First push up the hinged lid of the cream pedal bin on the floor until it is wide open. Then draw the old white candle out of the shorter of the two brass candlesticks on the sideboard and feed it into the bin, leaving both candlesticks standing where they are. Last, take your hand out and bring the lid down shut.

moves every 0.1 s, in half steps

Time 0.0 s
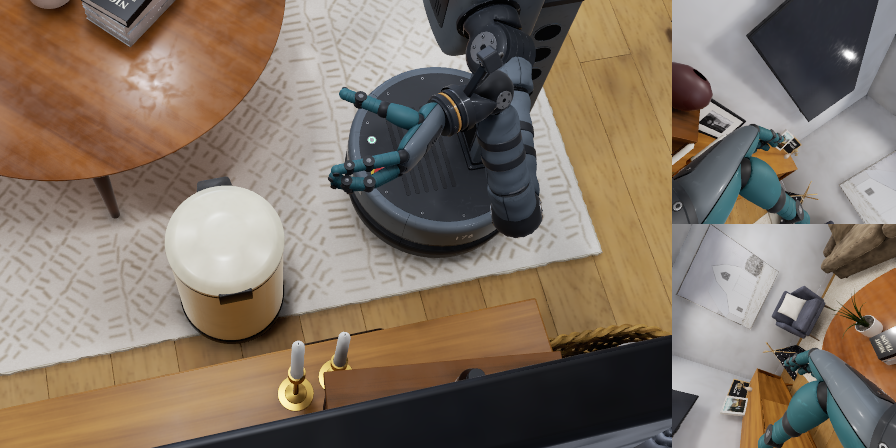C567 R474811523453496412414524544096t515488623i521606624m504606625r487607622l472604602e509865588 L518777402400495508508502600096t515512623i521394624m504394625r487393622l472396602e590843405

R502502503 L504502502
R501506502 L502506503
R500516503e493504495 L502516503e512498498
R500530503e492518496 L502530503e513512500
R502542503e492528496 L502542503e510524500
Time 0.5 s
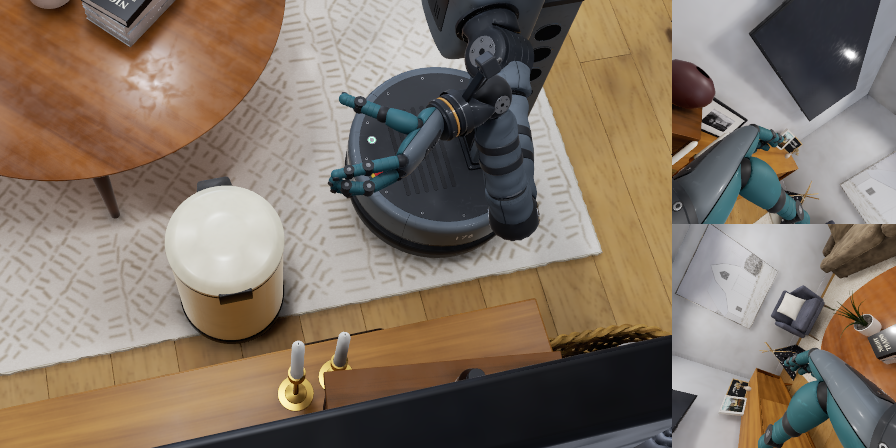C567 R474815523453496412414524544096t515488623i521606624m504606625r487607622l472604602e510869588 L518781402400495508508502600096t515512623i521394624m504394625r487393622l472396602e589846405

R502550503e496536498 L504552502e504536499
R500552503e499540498 L504554502e503540500
R500546503e496534498 L501546502e504530499
R501542502e492530496 L501542502e509524498
R502538503e489526493 L502538503e514520499
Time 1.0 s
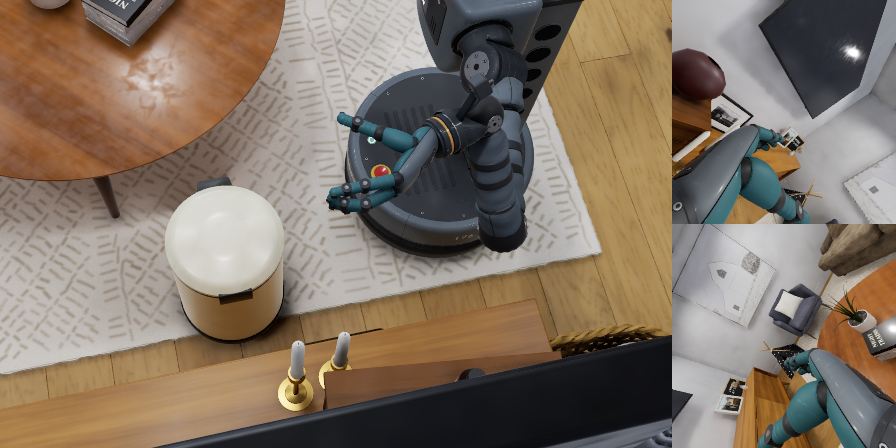C567 R474828523453496412414524544096t515488623i521606624m504606625r487607622l472604602e511881589 L518794402400495508508502600096t515512623i521394624m504394625r487393622l472396602e588860405

R502538503e491526495 L502538503e512520498
R500538503e492524496 L502538503e512518498
R500540503e492526496 L502540503e512520498
R500538503e491526495 L502538503e512520498
R501540502e492526496 L504540502e509522498
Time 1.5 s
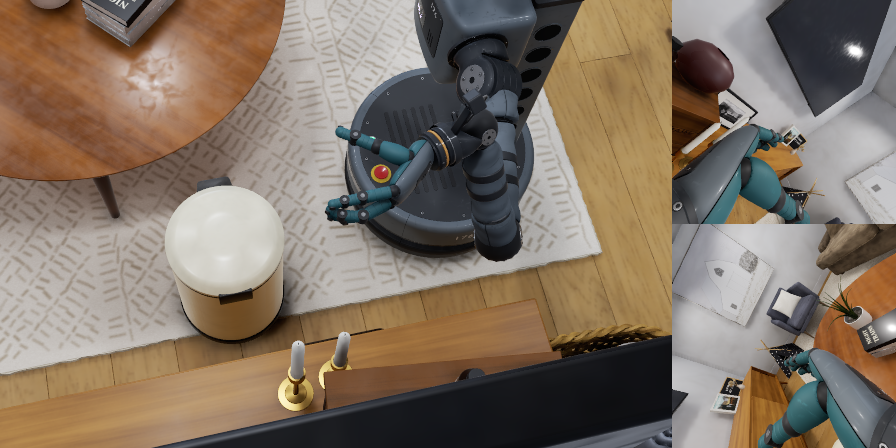C567 R474838523453496412414524544096t515488623i521606624m504606625r487607622l472604602e511892588 L518804402400495508508502600096t515512623i521394624m504394625r487393622l472396602e588870405

R501540502e492526496 L504540502e512522498
R501538502e491526495 L501538502e513518497
R500536503e489522493 L502534503e513514497
R500528503e484516492 L502528503e522506498
R501516504e484504492 L501516502e523494497
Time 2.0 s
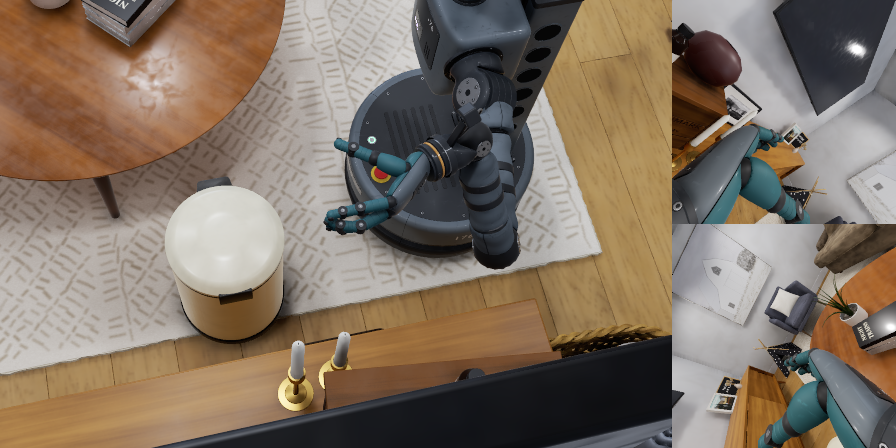C567 R474847523453496412414524544096t515488623i521606624m504606625r487607622l472604602e510901588 L518812402400495508508502600096t515512623i521394624m504394625r487393622l472396602e589878405

L504506502e514486499
Le510486500
R501504502
hold
Lr500501500
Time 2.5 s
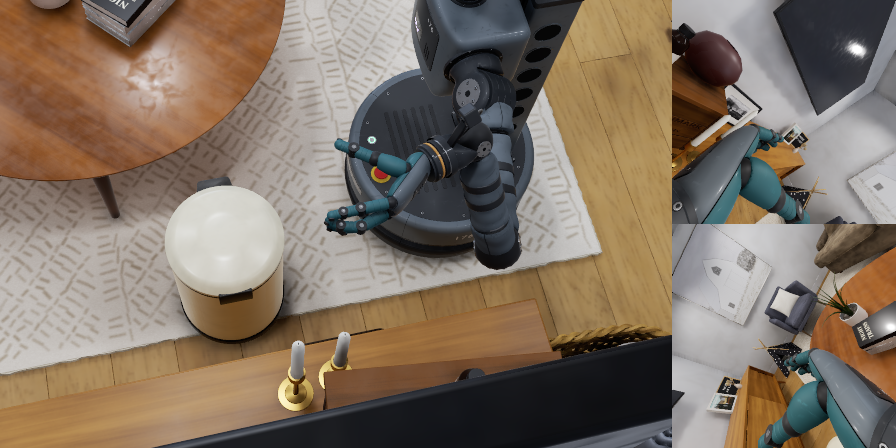C567 R474847523453496412414524544096t515488623i521606624m504606625r487607622l472604602e509901588 L518812402400495508508502600096t515512623i521394624m504394625r487393622l472396602e590879405

L492514506496504495500t500494501i500506501m500506500r500506500l500504502
L476530512491508489500t500489501i500511501m500512500r500512500l500509504
L459548520486512483500t500492502i500505501m500504500r500507500l500505503
L447560527484516477500t500479502i500510501m500506500r500505500l500504502
L438566532481518477500t500498500i500503500m500503500
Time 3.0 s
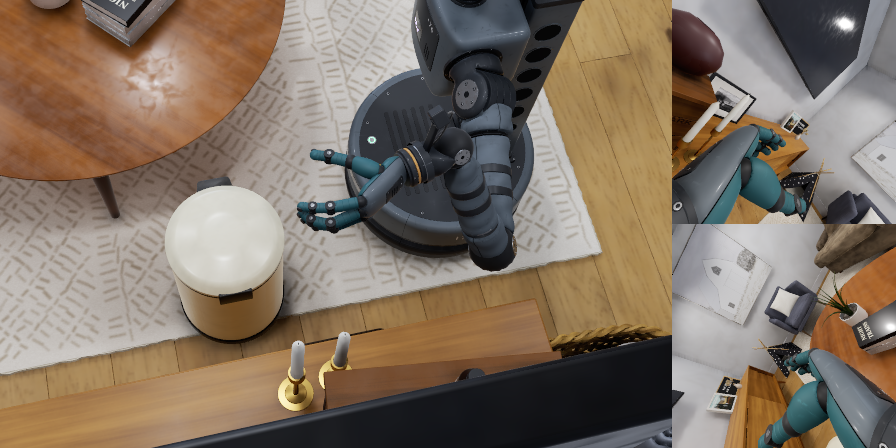C567 R474847523453496412414524544096t515488623i521606624m504606625r487607622l472604602e509901588 L508824407402511519520511597074t515494626i521407626m504404625r488404622l472403606e588882405

L437568533481520477500t500489500i500506500m500505500
L436570536478520476500t500508498i500497499m500501500
L434570540477520477500t500506499
L436574541478520479500
L443574541479518481500
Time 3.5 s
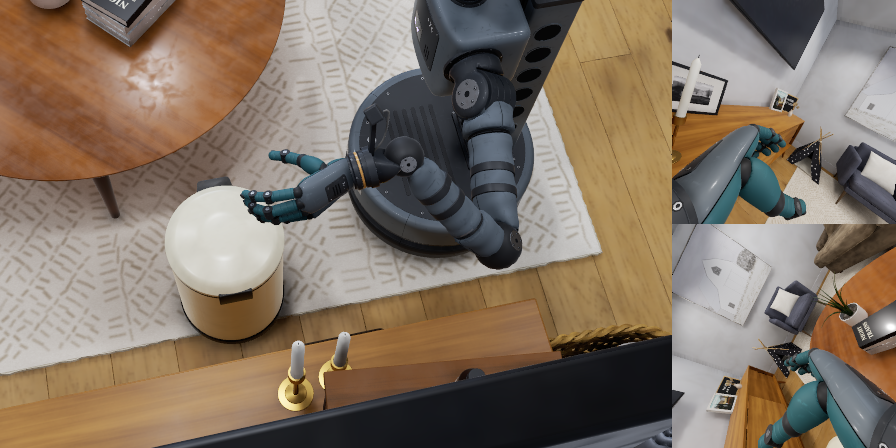C567 R474847523453496412414524544096t515488623i521606624m504606625r487607622l472604602e509901588 L489844418413537532542523588079t515500625i521406625m504406625r488405622l472404607e590878405

L445574544478518482500
L445574549478520485500
L447576555476520486500
L451576557474518487500
L458578559476516489500
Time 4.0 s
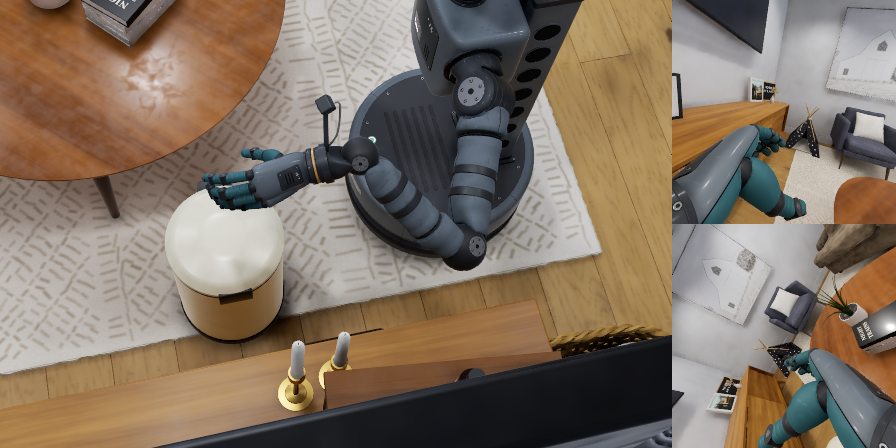C567 R474847523453496412414524545096t515488623i521606624m504606625r487607622l472604602e509901588 L474866433426557536561535572080t515500625i521405625m504406625r488405622l472404607e576886407

L463580560477516490500
L469580563475516492500
L476582566474514493500
L481584566475512494500
L487584567475510494500e468528521
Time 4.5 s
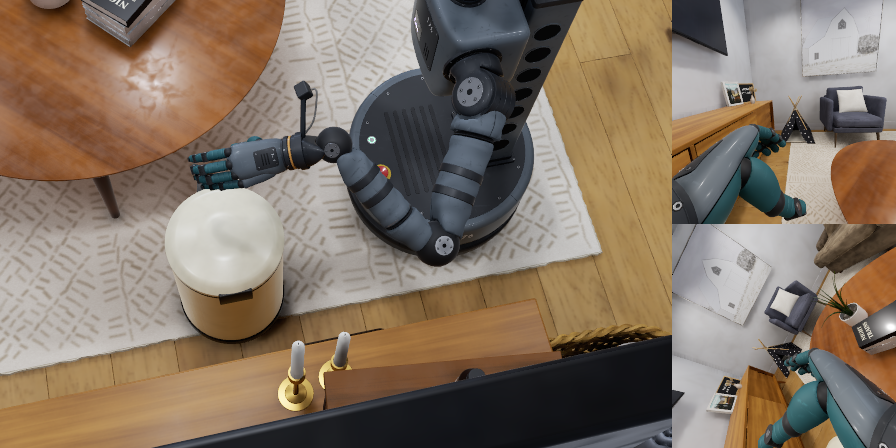C567 R474847523453496412414524544096t515488623i521606624m504606625r487607622l472604602e509901588 L467889450435570530572545553080t515500625i521405625m504406625r488405622l472404607e567896412

L494586566475510497500e473532524
L500586564473508498500e478538527
L504590563473506498500
L507590561474504500500
L511594558473504501500
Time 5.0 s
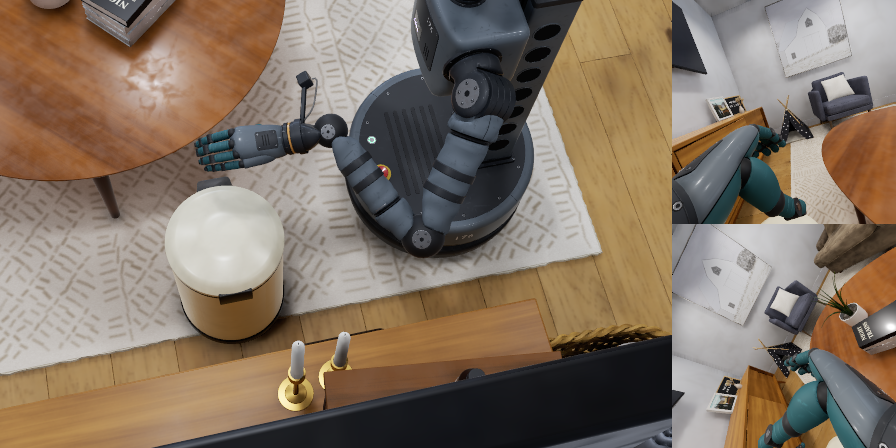C567 R474847523453496412414524544096t515488623i521606624m504606625r487607622l472604602e509901588 L468913467437576515576555535080t515500625i521405625m504406625r488405622l472404607e562909421

L513596551471502502500
L515598544473498504500e502546542
L514602540473496504500e505544545
L513600533472496507500e508540545
L512594524475494507500e508534542
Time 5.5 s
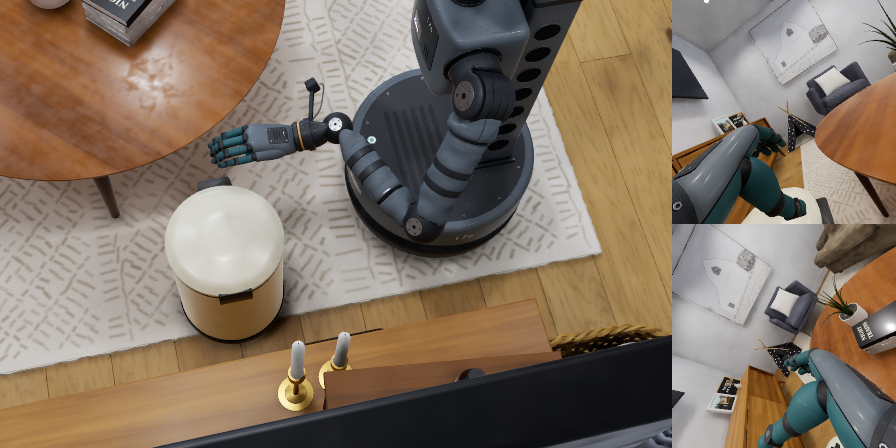C567 R474847523453496412414524544096t515488623i521606624m504606625r487607622l472604602e509901588 L471941478434575493572566520080t515500625i521405625m504406625r488405622l472404607e565923433

L507576515481494505500
L503552507487496503500
L501528502491498502500
L502512499
hold
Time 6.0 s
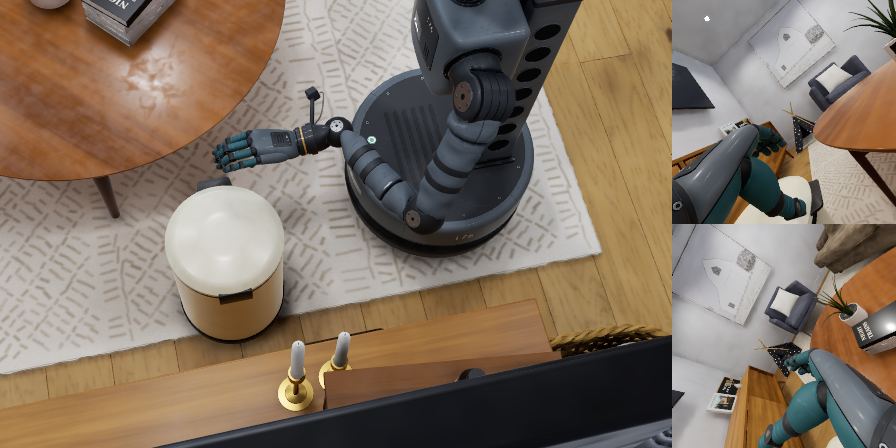C567 R474847523453496412414524544096t515488623i521606624m504606625r487607622l472604602e509901588 L472950479433572484570569516080t515500625i521405625m504406625r488405622l472404607e566927440

hold
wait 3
L499502498
hold
hold
L500506500
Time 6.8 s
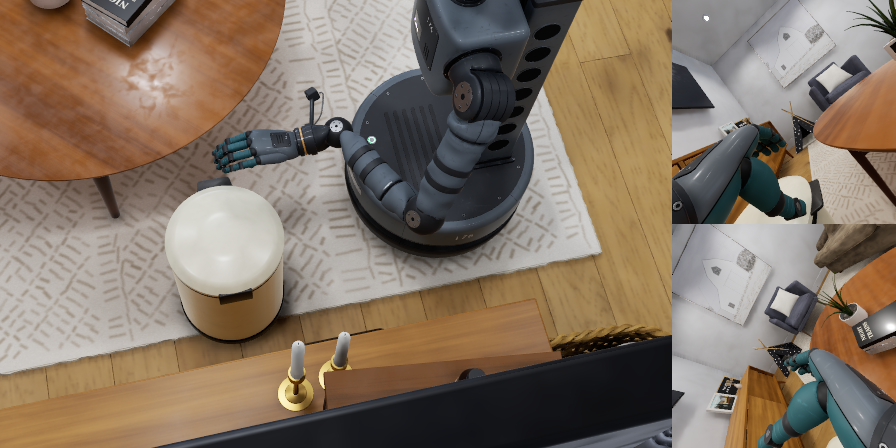C567 R474847523453496412414524544096t515488623i521606624m504606625r487607622l472604602e509901588 L472950479433572484570569516080t515500625i521405625m504406625r488405622l472404607e566927439

L492530496
L483558495501498502500
L477574493
L474578490e479506525
L470570491500498500500e472502525
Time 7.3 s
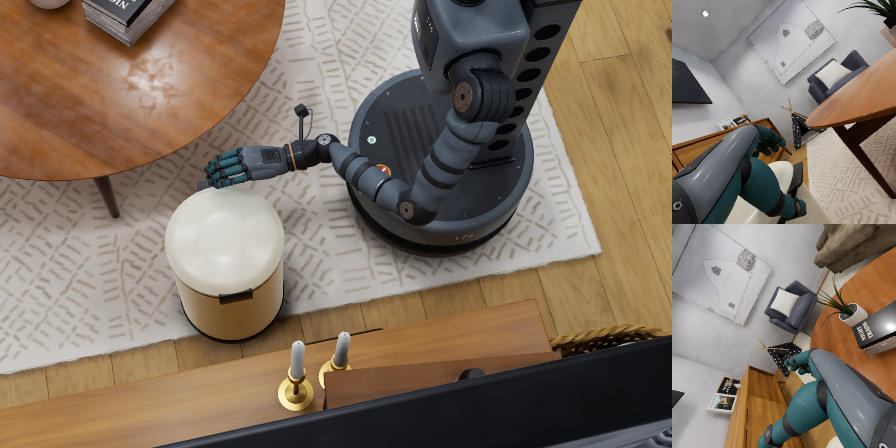C567 R474847523453496412414524544096t515488623i521606624m504606625r487607622l472604602e509901588 L466967477432572484570570517080t515500625i521405625m504406625r488405622l472404607e564929445

L464556490
L459534487
L456514487
L463490489
L475472494503498500500
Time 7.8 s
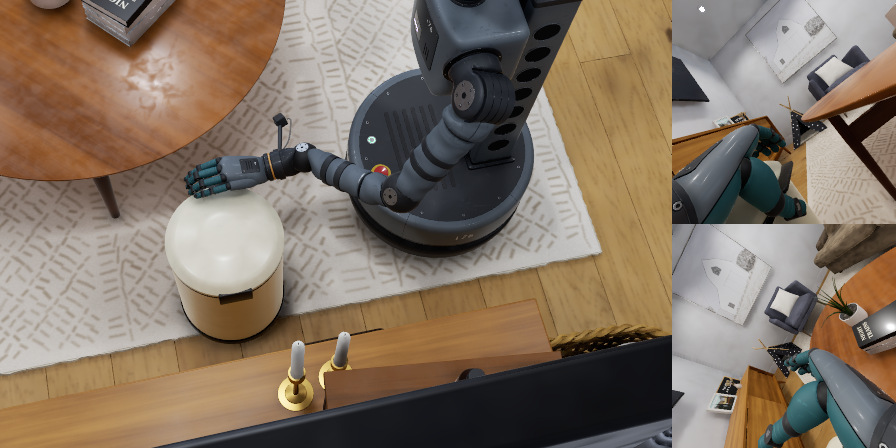C567 R474847523453496412414524544096t515488623i521606624m504606625r487607622l472604602e509901588 L455971474433572483570569518081t515502624i521405625m504406625r488405622l472404607e555928451

L489458496506494501500
L494446492508490504500i500501500r500503500l500502501
L500432484514482504500t500492501i500504500m500502500r500507500l501505502
L504420476522476505500t501484502i500507501m500504500r500506500e502494483
L509418470525472506500t501471500i500513501m500507500e501492482
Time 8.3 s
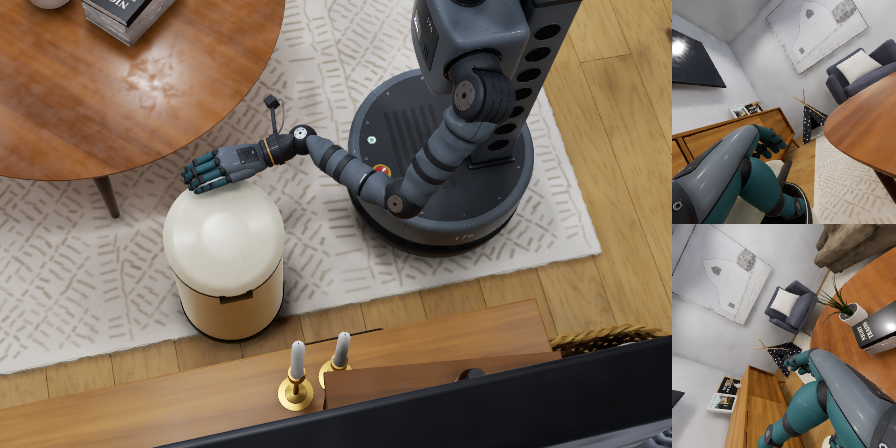C567 R474847523453496412414524544096t515488623i521606624m504606625r487607622l472604602e509901588 L455953471433572484563568538070t515495625i521411626m504409625r488411622l473409608e557927448

L511418463523472507500t502470499i500513501m500507500e499492486
L513420456524472504500t501474497i500512500m500506500e499492486
L518424449524472504500t499514499i500497499m500503500r500503500l500503501e499492486
L520426445525472506500t498524500i500493499m500501500e498492484
L522430441525472506500t498519500i500500499m500507500r500510500l499508501
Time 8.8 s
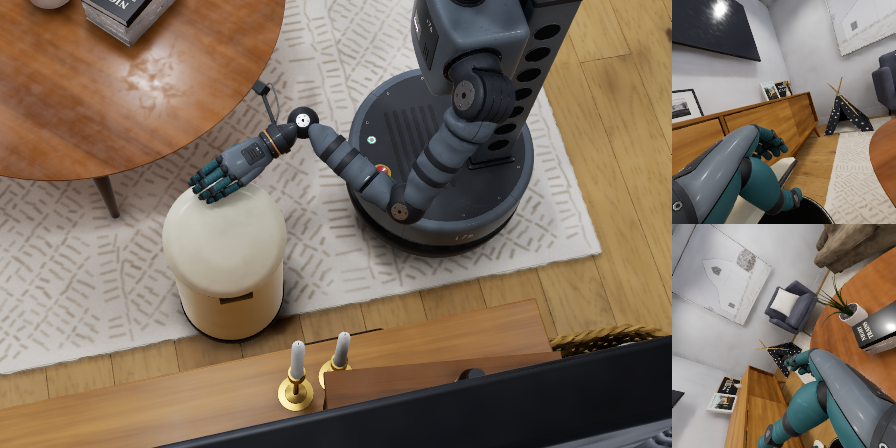C567 R474847523453496412414524544096t515488623i521606624m504606625r487607622l472604602e509901588 L459932458434573483546558568060t515491624i521417626m504416625r488414622l473412609e557926444

L524436434523474507500t498512499i500499500m500501500r500503500l500503500
L526440430522474505500t499503500i500501500m500501500r500501500l500500499
L527448428524472504500t500493500i500501500m500500499r500504500l500503499
L525454426525472506500t501481500i500506500m500503500r500506500l500506500e489484483
L526460423523472507500t502470497i500512499m500506499e491482479
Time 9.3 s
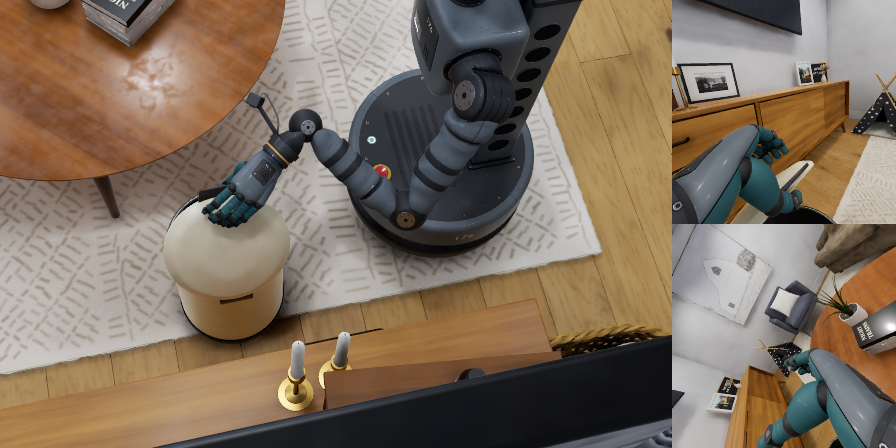C567 R474847523453496412414524544096t515488623i521606624m504606625r487607622l472604602e509901588 L466916438434573483523541589049t515485624i521422625m504420625r488422622l472420609e557924440

L527466422523474507500t502471495i500513498m500507499
L527472422524474504500t501479495i500510498l500501500
L527480425524474504500t498513503i500495501m500501501r500501500l500501500
L525486429522474505500t497523504l500501500
L523492433519476505500t497524503e490484485
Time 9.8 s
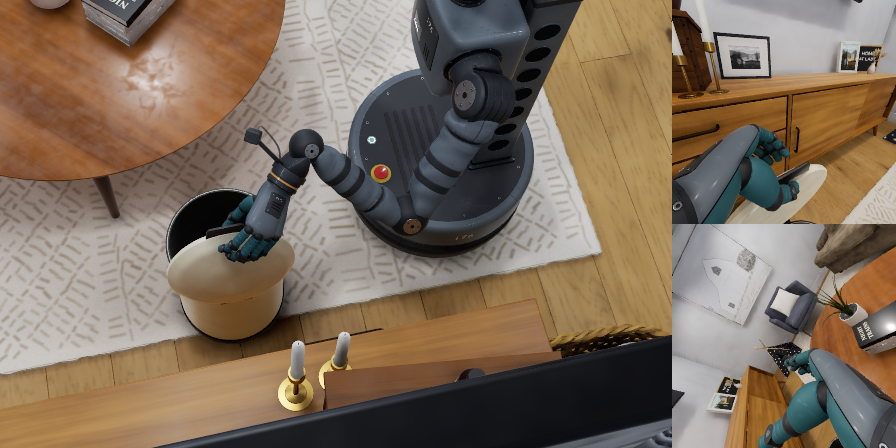C567 R474847523453496412414524544096t515488623i521606624m504606625r487607622l472604602e509901588 L473910417435574484498520598042t515482624i521426625m504425625r488424622l472422609e557921436

L521496440515480503500t498514500
L518498445512486503500t499507500
L513500456510490503500t500502500
L511500466507490502500t500498501
L508500481t501492500
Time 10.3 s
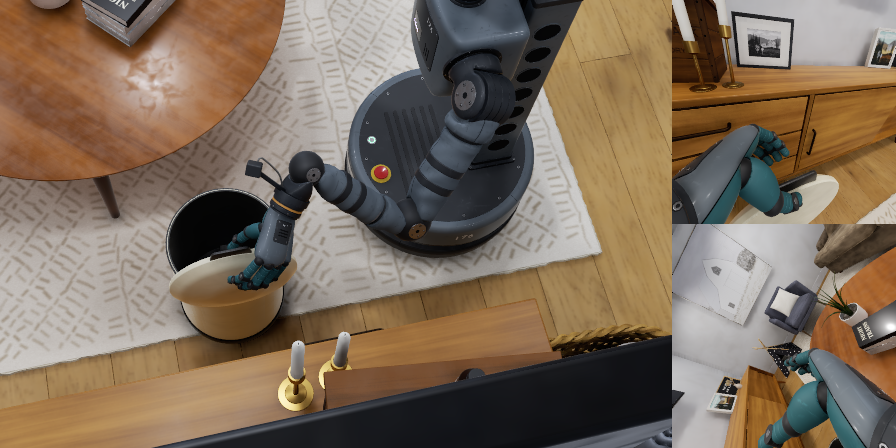C567 R474847523453496412414524544096t515488623i521606624m504606625r487607622l472604602e509901588 L477909404435574484486509599051t514491625i521425625m504425625r488424622l472422609e558919433

Lt501491500
hold
Lt500496500
hold
hold
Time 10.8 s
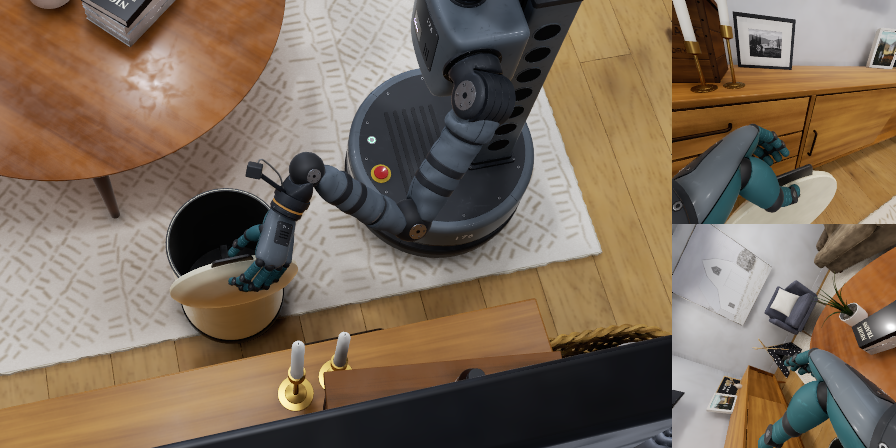C567 R474847523453496412414524544096t515488623i521606624m504606625r487607622l472604602e509901588 L477909404435574483485509598042t515482625i521425625m504425625r488424622l472422609e558919433

hold
L501502504
hold
hold
hold
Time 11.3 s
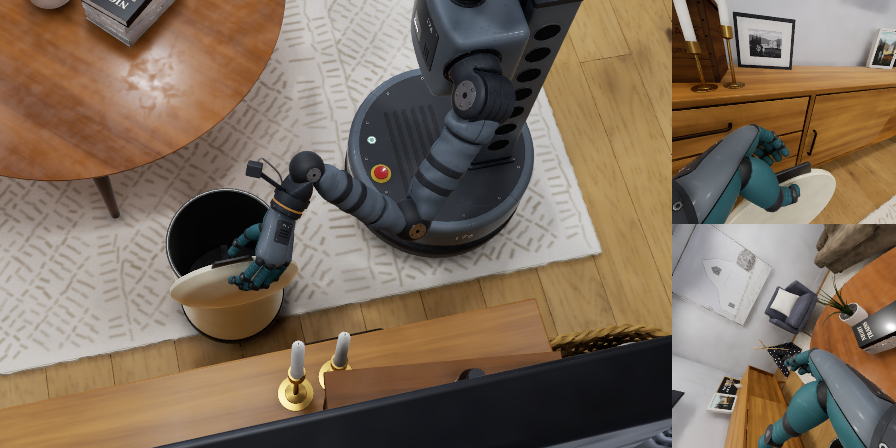C567 R474847523453496412414524544096t515488623i521606624m504606625r487607622l472604602e509901588 L477909405435574483486509598042t515482625i521425625m504425625r488424622l472422609e558920433

L501472504
L501440507
L502422509497506502500e463458483
L509414505492512506500
L525412496489518512500
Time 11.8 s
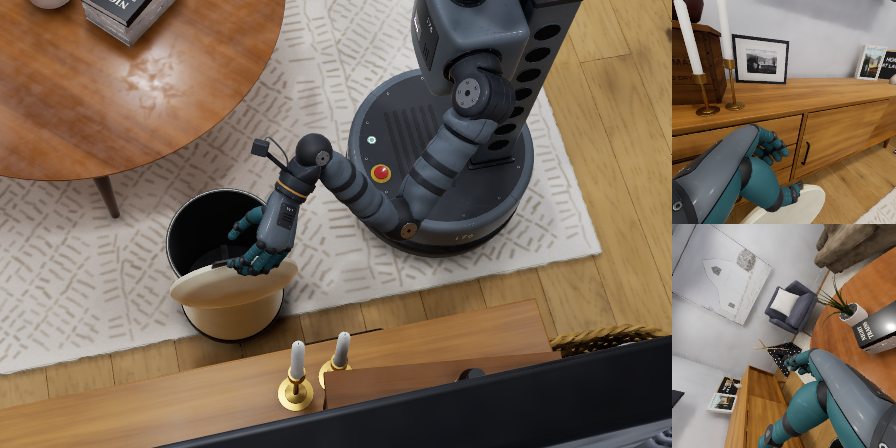C567 R474847523453496412414524544096t515488623i521606624m504606625r487607622l472604602e509901588 L478890406432571485491513599042t515482625i521425625m504425625r488424622l472422609e552913430

L541414488486524514500
L553416480484522512500
L561418477488518510500e522466460
L564420474492516509500e519460459
L567422472492512509500
